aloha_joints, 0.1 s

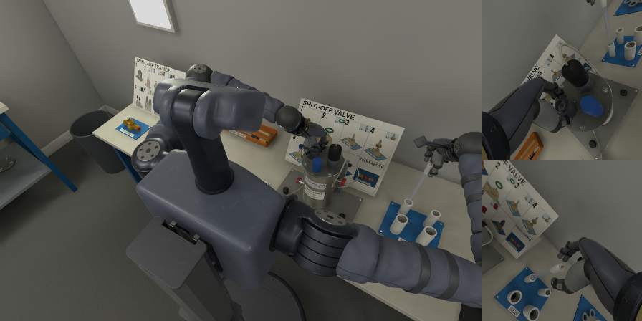R joints 50 70 -41 98 73 -65 10, 563 -404 301, 0 0 -100, 98 21 0, 44, tips 15 17 124, 24 76 125, 7 76 125, -10 40 66, -21 39 59. L joints 98 19 -104 110 57 -61 73, 491 -52 274, 0 1 -100, -87 50 0, 33, tips 16 -22 124, 24 -71 125, 5 -69 125, -10 -42 57, -21 -40 51. Torso joints 764. Base. Camera -184 -274 1034, 51 43 -75, 53 -84 -12
[1.705, 0.330, -1.823, 1.918, 0.988, -1.073, 1.282, 0.35, 0.016, -0.022, 0.124, 0.024, -0.071, 0.125, 0.005, -0.069, 0.125, -0.010, -0.042, 0.057, -0.021, -0.040, 0.051, 0.866, 1.228, -0.715, 1.712, 1.276, -1.142, 0.167, 0.46, 0.015, 0.017, 0.124, 0.024, 0.076, 0.125, 0.007, 0.076, 0.125, -0.010, 0.040, 0.066, -0.021, 0.039, 0.059, 0.764, 0.000, 0.000, 0.000]

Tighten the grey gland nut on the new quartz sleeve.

[1.714, 0.389, -1.848, 1.879, 1.144, -0.830, 0.863, 0.19, 0.020, -0.062, 0.108, 0.021, -0.049, 0.118, 0.005, -0.050, 0.117, -0.010, -0.042, 0.056, -0.021, -0.040, 0.051, 0.860, 1.232, -0.715, 1.713, 1.277, -1.135, 0.167, 0.46, 0.015, 0.016, 0.124, 0.024, 0.076, 0.125, 0.007, 0.076, 0.125, -0.010, 0.040, 0.065, -0.021, 0.040, 0.059, 0.767, 0.000, 0.000, 0.000]
